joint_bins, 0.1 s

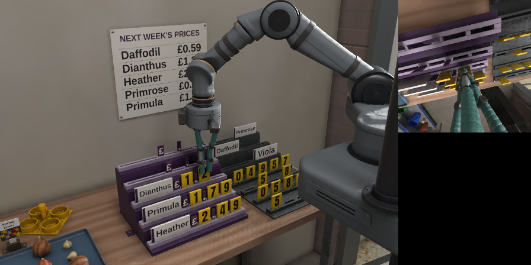R joints 40 -86 47 85 -15 56 1, 478 211 137, 0 0 -100, 50 -86 0, 11. Torso joints 822. Base. Camera -351 717 623, 80 -48 -36, -52 -86 -2

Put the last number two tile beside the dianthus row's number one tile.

128 128 129 128 128 127 128 43 128 128 128 128
